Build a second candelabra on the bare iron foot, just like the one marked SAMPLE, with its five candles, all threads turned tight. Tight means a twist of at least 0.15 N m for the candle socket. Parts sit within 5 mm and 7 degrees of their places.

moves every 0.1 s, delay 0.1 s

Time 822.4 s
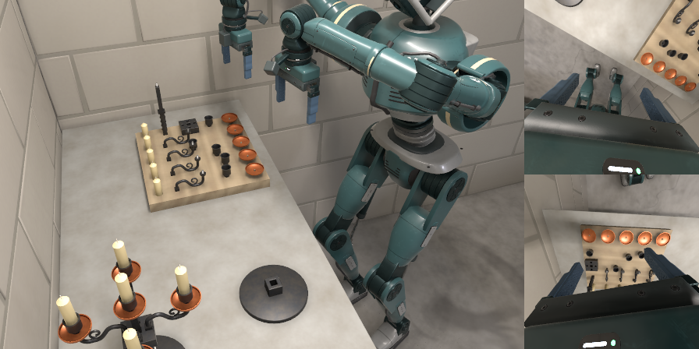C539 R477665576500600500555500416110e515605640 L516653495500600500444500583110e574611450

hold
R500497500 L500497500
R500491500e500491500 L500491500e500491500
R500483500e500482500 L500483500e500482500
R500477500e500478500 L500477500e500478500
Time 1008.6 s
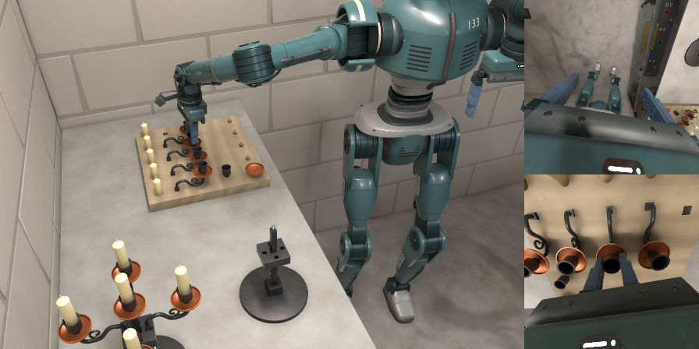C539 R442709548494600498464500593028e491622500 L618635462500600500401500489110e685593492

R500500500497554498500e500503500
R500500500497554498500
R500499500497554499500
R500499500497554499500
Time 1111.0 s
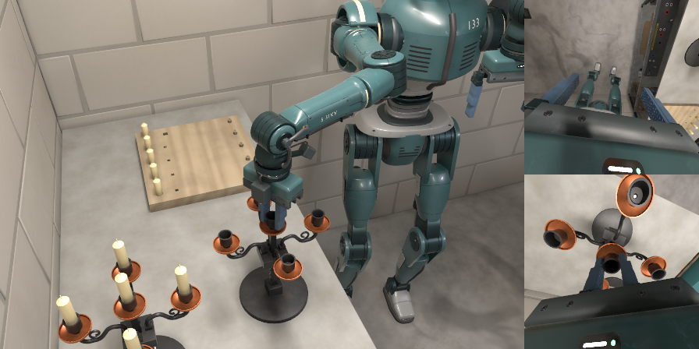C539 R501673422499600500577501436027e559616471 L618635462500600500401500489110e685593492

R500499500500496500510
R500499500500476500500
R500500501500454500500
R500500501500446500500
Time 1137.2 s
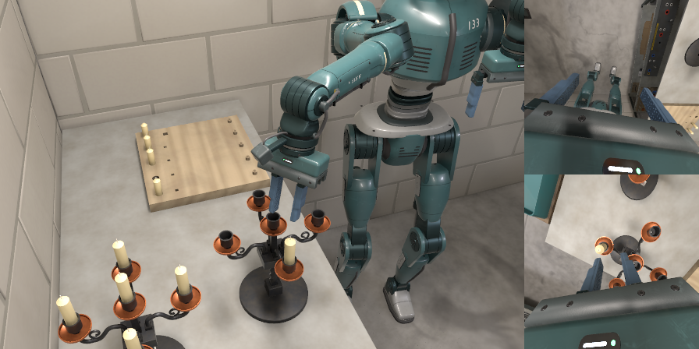C539 R504651407485597481416497555033e560602475 L618635462500600500401500489110e685594492

R463523543500516500500
R463525543500516500500
R464526543500516500500
R464525543500515500500
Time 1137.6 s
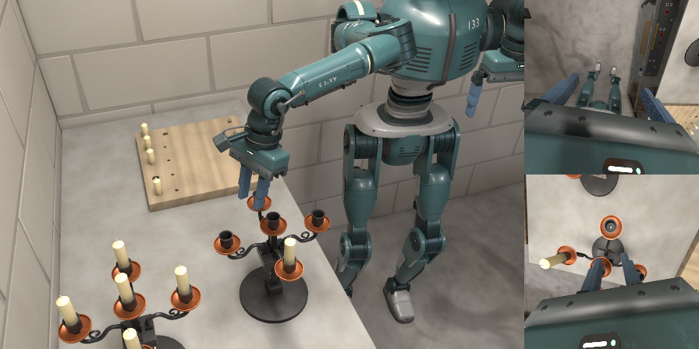C539 R488661426481597485432498574033e561601475 L618635462500600500401500489110e685594492

R464525544500515500500e485502498
R465524543500516500500
R465524543500516501500
R464524542500516501500
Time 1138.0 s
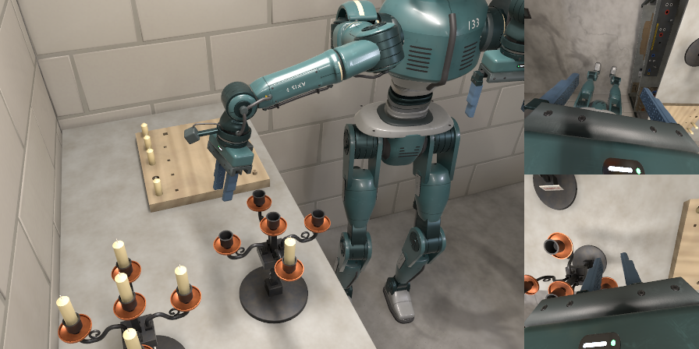C539 R472672446478597489452499588033e555603474 L618635462500600500401500489110e685594492

R464524543500516500500
R464524543500515500500
R465524543500515501500
R465524542500516501500
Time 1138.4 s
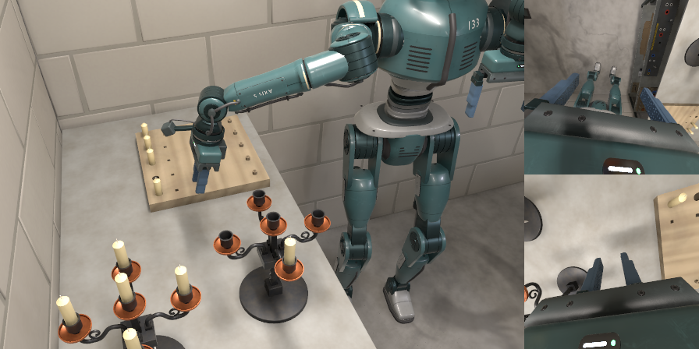C539 R456683465476597494474499597033e543608473 L618635462500600500401500489110e685594492

R465524543500516500500
R465524542499515500500
R464525544499516501500
R465524542500516501500
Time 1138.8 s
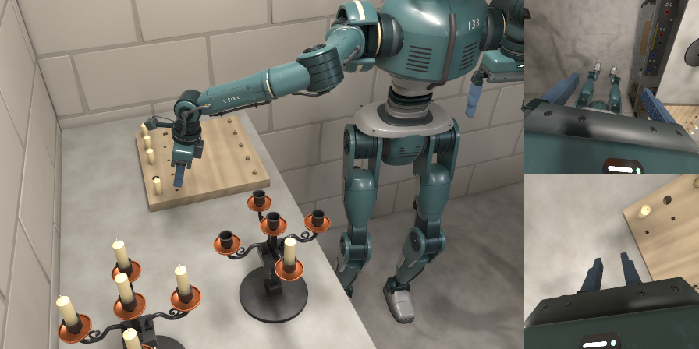C539 R440694484475597500498500600033e526614476 L618635462500600500401500489110e685594492

R468522539500514501500
R473518534500512501500
R480513524500509500500
R488508515500505500500
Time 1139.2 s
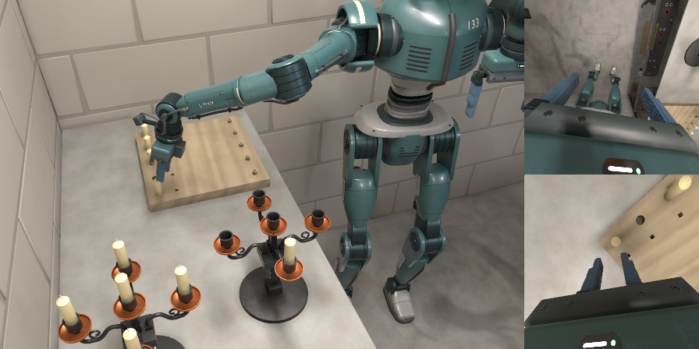C539 R427703500475597505519500598033e511623482 L618635462500600500401500489110e685594492

hold
hold
hold
hold
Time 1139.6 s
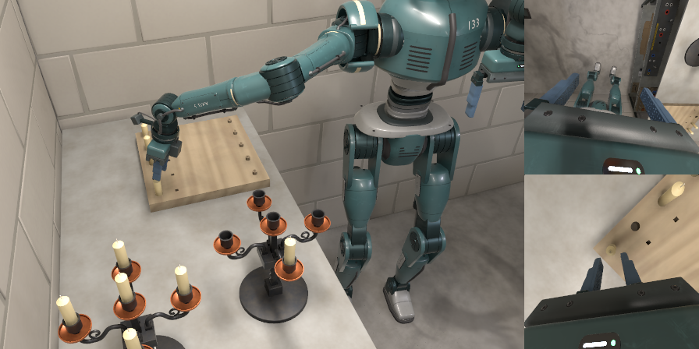C539 R425704502475597506522500598033e507625484 L618635462500600500401500489110e685594492

hold
R500500500
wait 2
R497510500
R495519501500501501500
R494523502
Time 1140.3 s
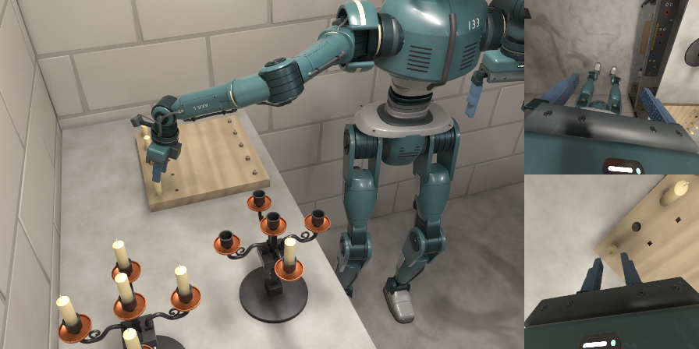C539 R424707502475597506521500598033e507626485 L618635462500600500401500489110e685594492

R494522502
R494521501
R495518501
R497511500
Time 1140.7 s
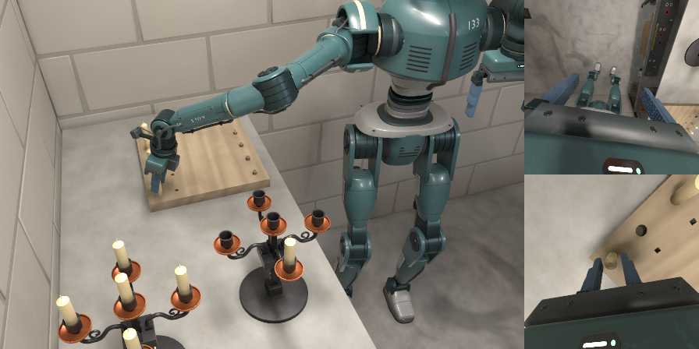C539 R422717503474596506522500598033e503633487 L618635462500600500401500489110e685594492

R499503500
hold
hold
R500500500500500500467
hold
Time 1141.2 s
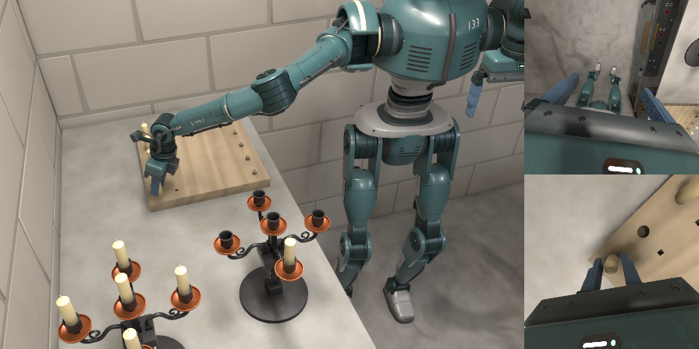C539 R421719503474596506522500598033e502634488 L618635462500600500401500489110e685594492

hold
hold
hold
hold
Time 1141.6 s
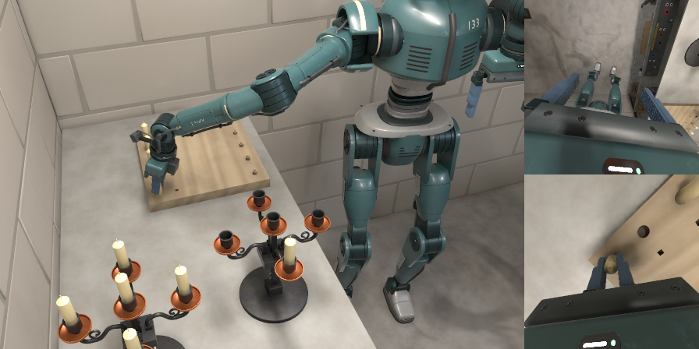C539 R421719503474596506522500597019e502634488 L618635462500600500401500489110e685594492

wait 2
R500499500
R500494500
R500489500
R500482500
R502477497500499500500
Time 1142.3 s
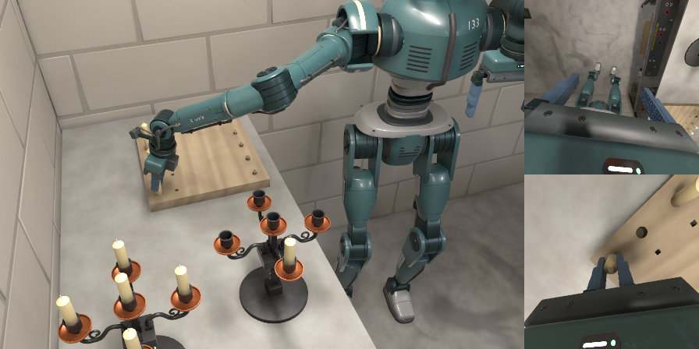C539 R421715503474596506522500597019e503633488 L618635462500600500401500489110e685594492

R509478487500496500500
R517480475500491499500
R523477465500488499500
R526474460500486499500
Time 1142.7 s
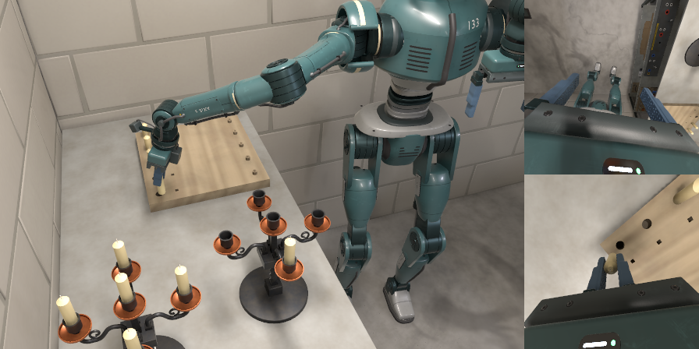C539 R426705496474597503513500599019e508626484 L618635462500600500401500489110e685594492

R528472457500485499500
R528472457500485499500
R529472457500485500500
R529472457500485500500e529479493
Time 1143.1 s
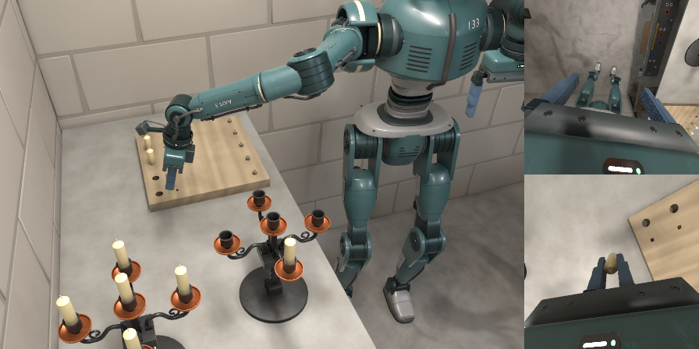C539 R439693476475597497490500599019e522617477 L618635462500600500401500489110e685594492

R528473458500485499500
R528473457500485499500
R529472456500485499500
R529472457500485499500
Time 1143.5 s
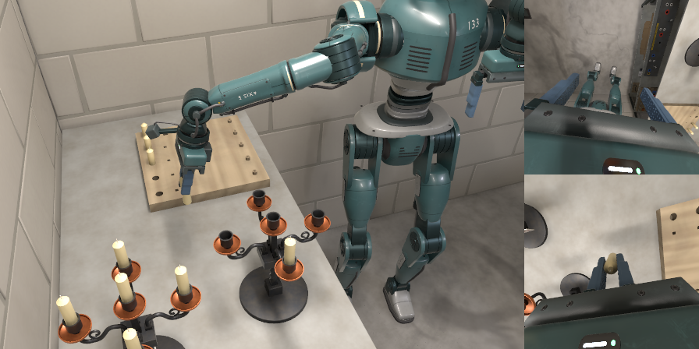C539 R452680457477597492467500595019e535609475 L618635462500600500401500489110e685594492

R529471457499485499500
R529472457500485499500
R528472457500485499500
R529472457500485499500
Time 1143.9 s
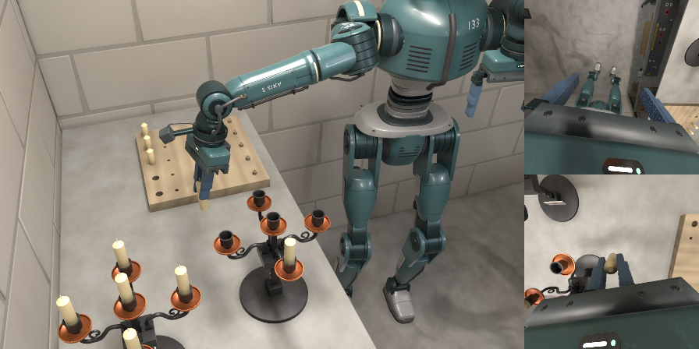C539 R465667438480597487446501584019e543604474 L618635462500600500401500489110e685594492

R527475461500486499500
R525478463499487499500
R517493474499488499500
R510507486500491499500
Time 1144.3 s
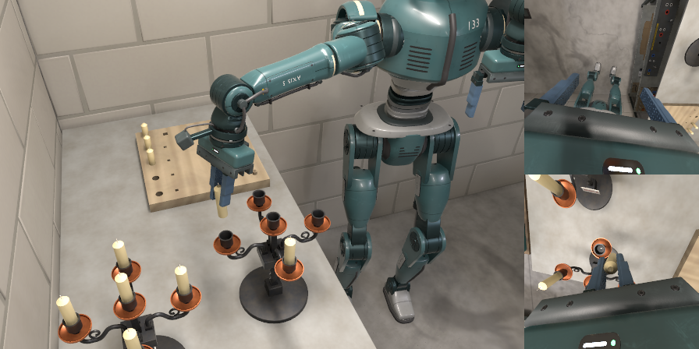C539 R476657422484597483430501571019e545602475 L618635462500600500401500489110e685594492

R504509494500495500500
hold
hold
hold
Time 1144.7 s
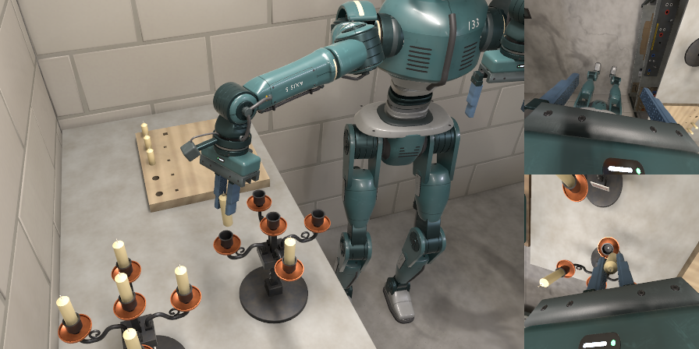C539 R478660419486597482425501566019e545604474 L618635462500600500401500489110e685594492

hold
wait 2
R499502495
R497504490
R497506489
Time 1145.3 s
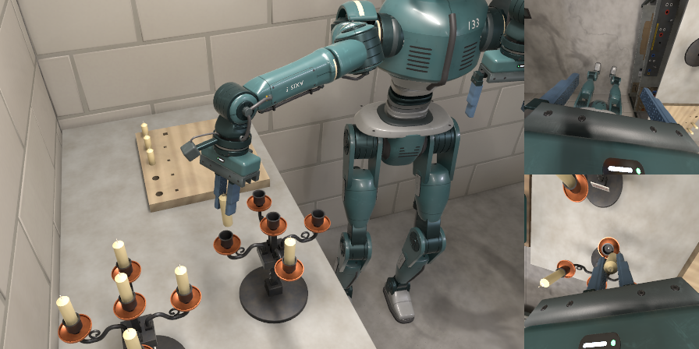C539 R478660418486597482425501566019e545604474 L618635462500600500401500489110e685594492

R497504490500500501500
R498502494
hold
R500500500499500500500
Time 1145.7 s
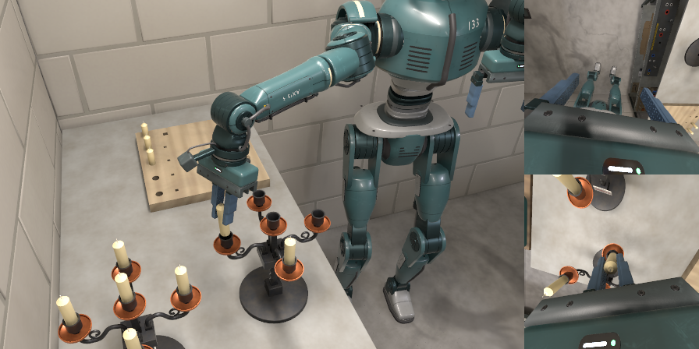C539 R477662414485597483425500567019e541607474 L618635462500600500401500489110e685594492

hold
hold
hold
R501500500
R501501499501500500500
